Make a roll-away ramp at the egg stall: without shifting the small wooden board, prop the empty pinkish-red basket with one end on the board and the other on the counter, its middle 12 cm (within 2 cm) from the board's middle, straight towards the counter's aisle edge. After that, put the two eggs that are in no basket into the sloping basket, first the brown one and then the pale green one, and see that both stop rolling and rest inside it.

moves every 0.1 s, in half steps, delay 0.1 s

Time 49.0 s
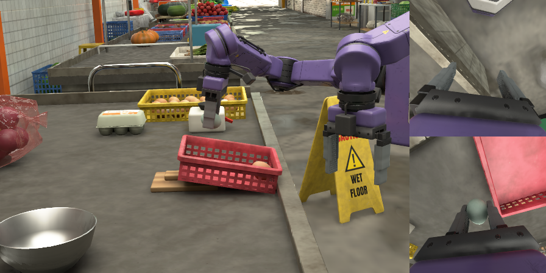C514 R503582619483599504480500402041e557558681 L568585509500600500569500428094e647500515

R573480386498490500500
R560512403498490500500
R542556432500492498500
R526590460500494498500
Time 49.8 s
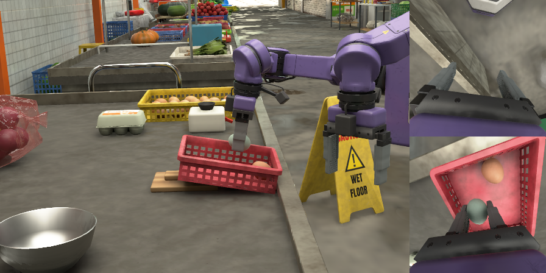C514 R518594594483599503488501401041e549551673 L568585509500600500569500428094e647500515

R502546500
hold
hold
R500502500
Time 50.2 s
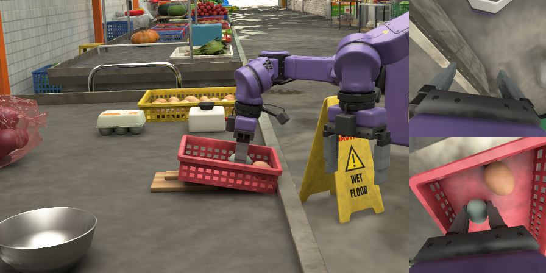C514 R518604594483598502489500401041e550553674 L568585509500600500569500428094e647500514

hold
hold
R500500500500500500515
hold
hold
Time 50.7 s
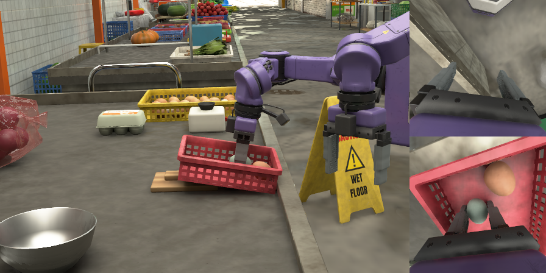C514 R518605594483598502489500401056e550553674 L568585509500600500569500428094e647500514

hold
hold
hold
hold
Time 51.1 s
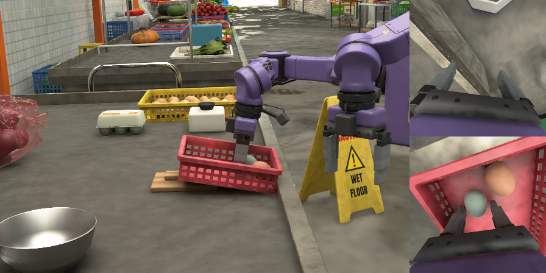C514 R518605594483598502489500401056e550553674 L568585509500600500569500428094e647500514

R502478500
R502454500
R502424500
R504404500500500500508
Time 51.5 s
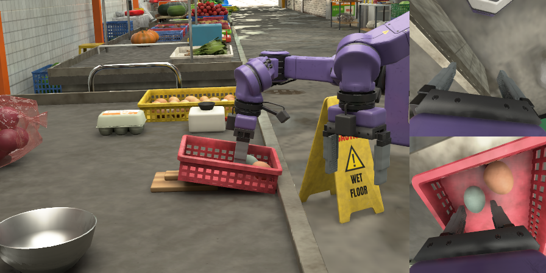C514 R518602594483598502489500401056e550552674 L568585509500600500569500428094e647500514

R510394503
R518394507500500500510
R525402512
R533410514502500500512
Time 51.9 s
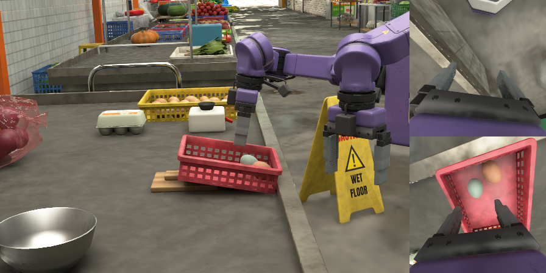C514 R520586594483598501489499401074e549550673 L568585509500600500569500428094e647500514

R537420514
R541428514502500500508
R539438514
R533450512
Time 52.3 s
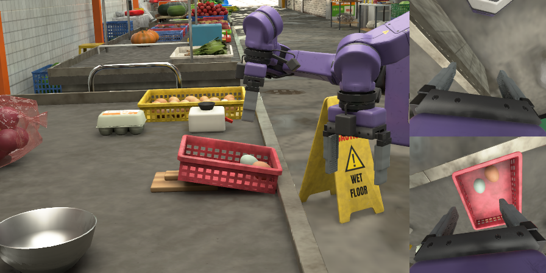C514 R525571597482598502489500401094e549548673 L568585509500600500569500428094e647500514

R522468507
hold
hold
hold
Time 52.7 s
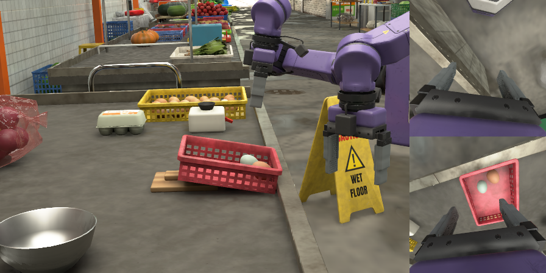C514 R530565598482598502489500401094e549546673 L568585509500600500569500428094e647500514

hold
hold
hold
hold
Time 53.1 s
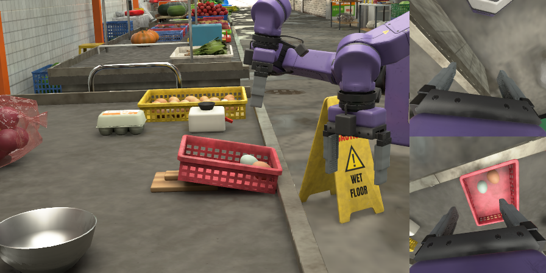C514 R530565598482598502489500401094e549546673 L568585509500600500569500428094e647500514

hold
hold
hold
hold
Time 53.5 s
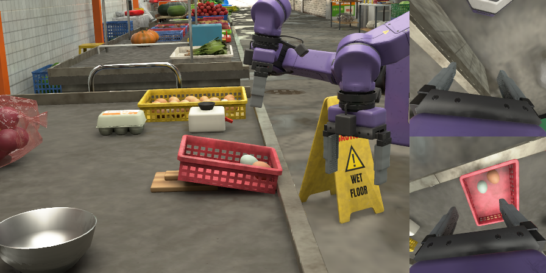C514 R530565598482598502489500401094e549546673 L568585509500600500569500428094e647500514

done
